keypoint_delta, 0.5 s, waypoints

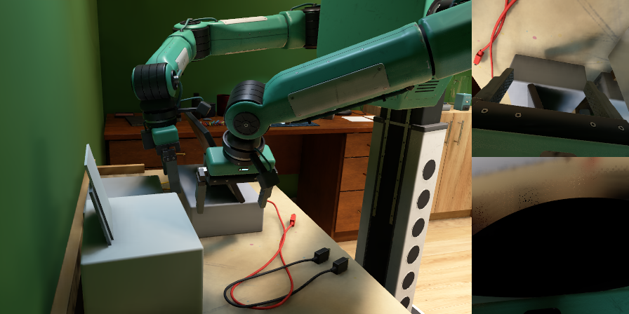R -129 289 795, 14 99 5, 29 1 -96, 110. L 4 290 673, -10 92 39, -96 1 -27, 110. Camera 372, 1 28 96, 100 -4 0

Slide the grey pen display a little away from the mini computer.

R513522508502501499500499499 L503520518500500500500500501
